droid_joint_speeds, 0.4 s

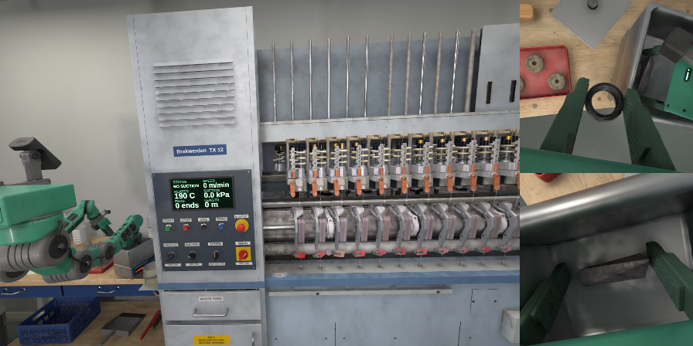R joints -15 41 21 35 163 105 -92, 646 11 1022, 10 32 -94, 96 -27 1, 89. L joints -11 13 50 61 141 120 -45, 625 109 1160, 42 -12 -90, -27 -96 0, 39. Torso joints 419. Base. Camera -521 -989 1683, 99 9 -13, 9 -100 -4

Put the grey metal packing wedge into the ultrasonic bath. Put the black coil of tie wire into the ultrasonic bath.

[0.00, 0.02, 0.26, 0.06, -0.23, 0.46, -0.14, 0.14, 0.00, 0.00, 0.00, 0.00, 0.00, 0.00, 0.00, 0.72, 0.000, 0.000, 0.000, 0.000]
